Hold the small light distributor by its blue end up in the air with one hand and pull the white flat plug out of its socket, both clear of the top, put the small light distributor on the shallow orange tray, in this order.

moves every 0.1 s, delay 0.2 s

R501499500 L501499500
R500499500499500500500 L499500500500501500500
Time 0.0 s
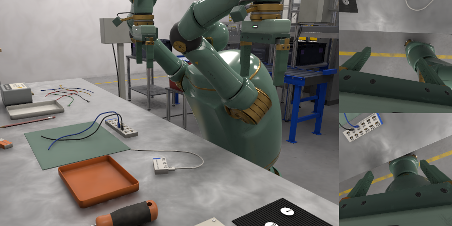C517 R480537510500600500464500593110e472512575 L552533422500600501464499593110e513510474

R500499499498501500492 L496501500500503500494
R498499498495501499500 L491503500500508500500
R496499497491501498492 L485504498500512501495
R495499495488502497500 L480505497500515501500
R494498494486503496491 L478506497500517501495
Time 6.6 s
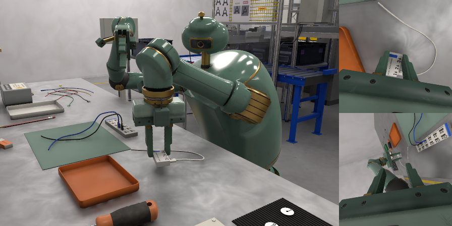C517 R464530495509544410495590543047e446563588 L494575416501600508596497527029e497531483

L500489502501481496500
L499489502502481496500
L498489502502481496500
L498489502502481496500
L498490502502482497500
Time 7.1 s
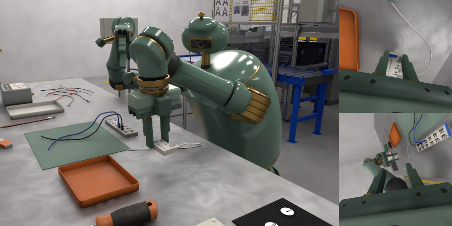C517 R464530495509544410495590543047e446563588 L493569417505599512580489558029e497531481

L498490503502482497500
L497489503502481496500
L496489503502481496500e506490494
L496490503501481496500e508486497
L496490503501481497500e508487497
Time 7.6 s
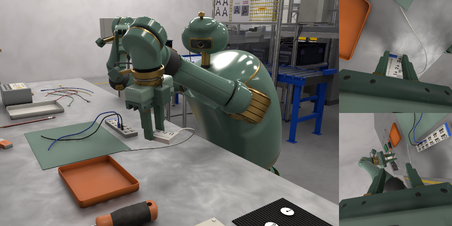C517 R464530495509544410495590543047e446563588 L491564418508598517555481581029e499528478

L495491503501481497500e507489495
L495491503502481496500e508489494
L495490504502482496500e509488494
L495491504502482497500e508490495
L494492504502481497500e508490493
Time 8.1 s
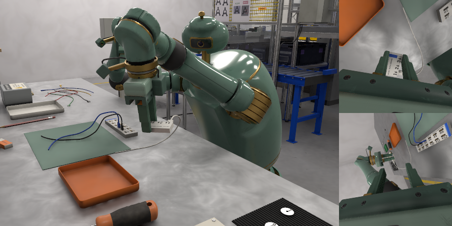C517 R464530495509544410495590543047e446563588 L489559420509597522523476594029e503522475

L493491504502481497500e509490494
R501499500 L493492504502481496500e509491494
R500499497 L493492504501481496500e507492494
R501499492 L493492504501481497500e505494494
R501500484 L493493504502481497500e507494494
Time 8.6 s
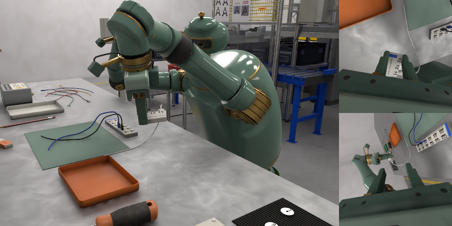C517 R464530495509543410495590543047e446562588 L485555422507596528488473596029e507517472

R501500477 L492494504502481496500e508493493
R501501471 L492493504502481496500e507494494
R501500469 L492493504502481497500e505496494
R501501468 L492494504502481497500e504498495
R501502468 L491494504502482496500e504498494
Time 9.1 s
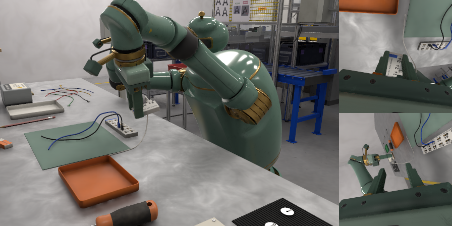C517 R464531483509544411495590544047e449561579 L480552424503594533454472584029e511514469

R501502468 L491494505501482496500e503497496
R501502469 L492494504501481497500e503497497
R501503469 L491495504502481497500e503499497
R501504468 L490495504502481496500e501501497
R502505468 L490495505502481496500e500501498
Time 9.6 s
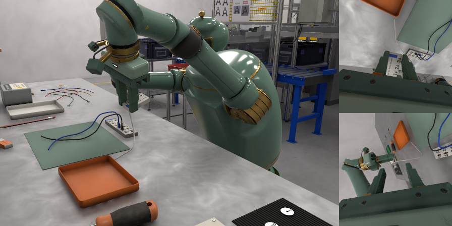C517 R464532466509544411495590544047e454558567 L475549426499593535427475563029e512513467

R502506470 L491495504502481497500e501500499
R502507472 L492495504502483497500e501500499
R502507475 L493496503501485497500e499501500
R502506482 L494497503501489498500e499501501
R501503489 L496498502501492499500
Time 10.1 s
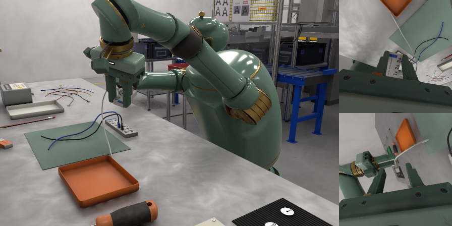C517 R465536450509544411495590544047e460557556 L470547428494593537409480536029e512514466

R501501495
hold
hold
hold
hold
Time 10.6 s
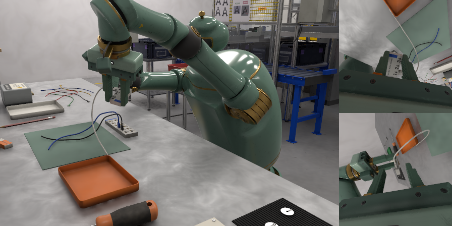C517 R465537447508544410495590543047e462557554 L469547428492592537406480529029e512514467

hold
hold
R501500499500500500497
R502501497500500500488
R503502493
